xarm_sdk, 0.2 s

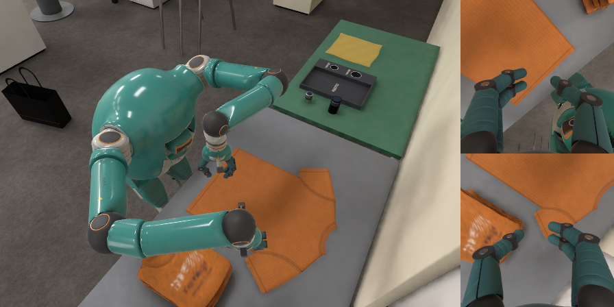R 571 -236 204, -4 25 -97, 81 57 11, 38, tips 0 -30 145, 12 25 146, -12 25 146. L 364 -66 181, 0 0 -100, -78 -63 0, 38, tips 0 30 145, 12 -25 146, -12 -25 146. Base. Camera 710 -526 1000, -34 53 -78, 84 54 0
right.set_servo_cartesian([571.1, -235.6, 203.7, 173.2, -13.1, 126.7])
right.set_gripper_position(257)
right.move_thumb(0.0, -29.9, 145.5)
right.move_index(11.5, 25.3, 146.5)
right.move_middle(-11.5, 25.3, 146.5)
left.set_servo_cartesian([363.9, -66.3, 180.6, 180.0, 0.4, -51.2])
left.set_gripper_position(254)
left.move_thumb(0.0, 30.0, 145.1)
left.move_index(11.5, -24.7, 146.0)
left.move_middle(-11.5, -24.7, 146.0)
base.move(0.0, 0.0, 0.0)

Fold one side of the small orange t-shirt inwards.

right.set_servo_cartesian([591.8, -237.4, 180.8, 173.3, -15.6, 118.2])
right.move_thumb(0.0, -28.0, 145.8)
right.move_index(11.5, 27.2, 146.9)
right.move_middle(-11.5, 27.2, 146.9)
left.set_servo_cartesian([355.5, -88.4, 158.6, 179.5, 0.4, -59.2])
left.set_gripper_position(256)
left.move_thumb(0.0, 28.1, 145.8)
left.move_index(11.5, -26.5, 147.0)
left.move_middle(-11.5, -26.5, 147.0)
